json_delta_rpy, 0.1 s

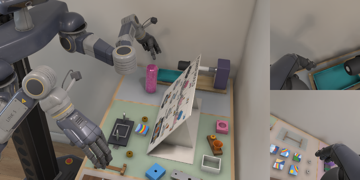R 514 -294 347, 0 0 -100, 100 0 0, 96, tips 15 -12 123, 21 106 124, 4 106 125, -13 107 122, -28 104 102. L 354 512 163, 54 -10 -83, 20 -95 25, 96, tips 15 10 124, 23 -100 126, 6 -104 125, -10 -40 66, -22 -39 59. Base. Camera 874 -720 1001, -36 69 -63, 89 47 0

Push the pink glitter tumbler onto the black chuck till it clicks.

{"left": {"position": {"x": 0.5, "y": -10.5, "z": 8.2}, "rotation": {"roll": 1.2, "pitch": 3.8, "yaw": -1.0}}}
